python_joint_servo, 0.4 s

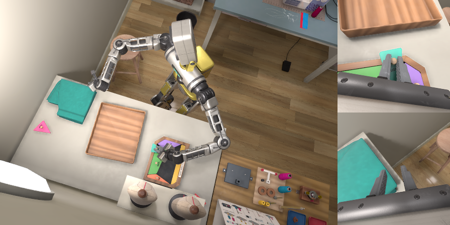R joints 79 32 -89 73 -136 104 115, 568 -332 110, 15 -68 -72, -97 -22 1, 33. L joints 18 71 -24 100 -71 63 -62, 434 301 88, 26 -65 -72, -93 -36 -1, 13. Torso joints 394. Base. Camera 669 513 1648, -27 -23 -94, -83 55 10
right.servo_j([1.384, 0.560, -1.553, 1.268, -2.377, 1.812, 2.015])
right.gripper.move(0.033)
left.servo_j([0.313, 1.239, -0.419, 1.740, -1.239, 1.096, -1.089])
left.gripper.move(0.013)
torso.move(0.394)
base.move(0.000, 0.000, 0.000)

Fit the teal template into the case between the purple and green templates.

left.servo_j([0.202, 1.254, -0.409, 1.694, -1.171, 1.099, -1.290])
left.gripper.move(0.000)
